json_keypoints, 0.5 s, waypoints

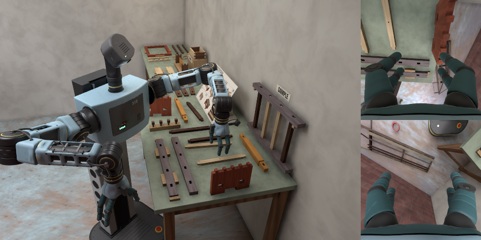R 416 -324 267, 0 0 -100, 0 100 0, 112, tips 19 -66 131, 19 66 131, -19 66 131, -19 -66 131. L 471 217 229, -1 0 -100, 82 -58 -1, 73, tips 19 44 131, 19 -46 131, -19 -46 131, -19 46 131. Base. Camera 978 -692 1010, -53 66 -53, 78 63 0
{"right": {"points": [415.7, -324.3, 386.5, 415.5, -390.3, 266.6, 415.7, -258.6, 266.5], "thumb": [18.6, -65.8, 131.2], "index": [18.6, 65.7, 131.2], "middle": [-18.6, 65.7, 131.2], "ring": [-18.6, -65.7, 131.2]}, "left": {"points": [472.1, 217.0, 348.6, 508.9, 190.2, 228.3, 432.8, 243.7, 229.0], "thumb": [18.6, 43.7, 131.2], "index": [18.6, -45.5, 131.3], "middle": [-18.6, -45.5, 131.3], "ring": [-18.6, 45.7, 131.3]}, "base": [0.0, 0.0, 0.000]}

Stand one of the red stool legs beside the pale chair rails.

{"right": {"points": [415.8, -323.8, 386.6, 415.6, -389.7, 266.6, 415.8, -258.0, 266.6]}, "left": {"points": [554.8, 212.1, 304.8, 581.1, 192.1, 184.8, 527.0, 230.8, 184.9], "thumb": [18.6, 31.0, 131.2], "index": [18.6, -30.8, 131.3], "middle": [-18.6, -30.8, 131.3], "ring": [-18.6, 31.0, 131.4]}, "base": [0.3, -0.2, 0.000]}
